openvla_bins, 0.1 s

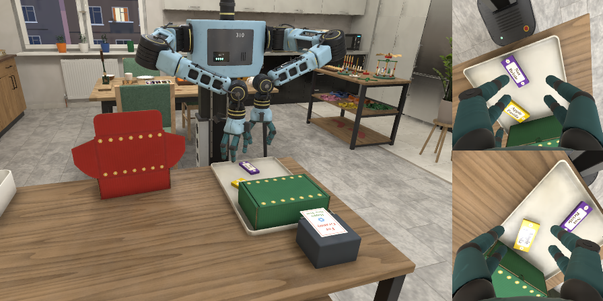R 30 8 1084, -4 92 40, 48 -34 81, 71, tips 19 -44 131, 19 43 131, -19 43 131, -19 -43 131. L 132 -43 1207, -2 92 40, 100 4 -5, 55, tips 19 36 131, 19 -36 131, -19 -36 131, -19 36 131. Base. Camera 1371, 2 -92 -40

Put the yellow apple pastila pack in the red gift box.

135 134 126 128 140 132 162 128 128 128 128 128 128 128 128 128 128 128 128 123 133 129 128 110 120 127 128 128 128 128 128 128 128 128 128 128 128 128 128 128 128
